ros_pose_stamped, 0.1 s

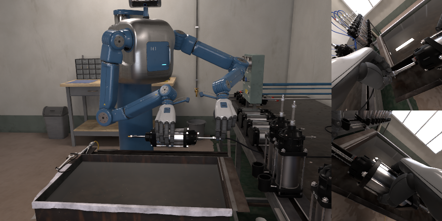R 487 -168 245, 3 -1 -100, 69 -72 3, 62, tips 24 22 177, 31 105 178, 6 106 178, -17 108 173, -39 122 155. L 678 11 277, -1 1 -100, -74 67 1, 10, tips 20 -51 176, 34 -83 178, 9 -82 178, -14 -61 79, -31 -59 72. Camera 1547 -1061 749, -75 61 -24, 63 77 -2
right_pose: {position: {x: 0.4873, y: -0.1677, z: 0.2452}, orientation: {x: 0.928, y: 0.372, z: 0.014, w: 0.010}}
right_gripper: {position: 0.0618}
right_thumb: {thumb_x: 0.0242, thumb_y: 0.0223, thumb_z: 0.1766}
right_index: {index_x: 0.0307, index_y: 0.1050, index_z: 0.1783}
right_middle: {middle_x: 0.0058, middle_y: 0.1058, middle_z: 0.1784}
right_ring: {ring_x: -0.0173, ring_y: 0.1077, ring_z: 0.1726}
right_little: {little_x: -0.0390, little_y: 0.1223, little_z: 0.1554}
left_pose: {position: {x: 0.6782, y: 0.0112, z: 0.2770}, orientation: {x: 0.405, y: -0.914, z: -0.004, w: 0.003}}
left_gripper: {position: 0.0100}
left_thumb: {thumb_x: 0.0203, thumb_y: -0.0508, thumb_z: 0.1759}
left_index: {index_x: 0.0339, index_y: -0.0827, index_z: 0.1778}
left_middle: {middle_x: 0.0088, middle_y: -0.0815, middle_z: 0.1779}
left_ring: {ring_x: -0.0144, ring_y: -0.0608, ring_z: 0.0795}
left_little: {little_x: -0.0311, little_y: -0.0592, little_z: 0.0724}

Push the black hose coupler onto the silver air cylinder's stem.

right_pose: {position: {x: 0.4876, y: -0.1698, z: 0.2537}, orientation: {x: 0.929, y: 0.369, z: 0.016, w: 0.009}}
right_gripper: {position: 0.0468}
right_thumb: {thumb_x: 0.0240, thumb_y: 0.0525, thumb_z: 0.1705}
right_index: {index_x: 0.0294, index_y: 0.0884, index_z: 0.1751}
right_middle: {middle_x: 0.0062, middle_y: 0.0960, middle_z: 0.1760}
right_ring: {ring_x: -0.0178, ring_y: 0.1033, ring_z: 0.1718}
right_little: {little_x: -0.0389, little_y: 0.1222, little_z: 0.1554}
left_pose: {position: {x: 0.6802, y: 0.0134, z: 0.2772}, orientation: {x: 0.405, y: -0.914, z: -0.005, w: 0.000}}
left_gripper: {position: 0.0002}
left_thumb: {thumb_x: 0.0210, thumb_y: -0.0767, thumb_z: 0.1660}
left_index: {index_x: 0.0309, index_y: -0.0693, index_z: 0.1725}
left_middle: {middle_x: 0.0077, middle_y: -0.0686, middle_z: 0.1716}
left_ring: {ring_x: -0.0149, ring_y: -0.0606, ring_z: 0.0795}
left_little: {little_x: -0.0305, little_y: -0.0591, little_z: 0.0725}
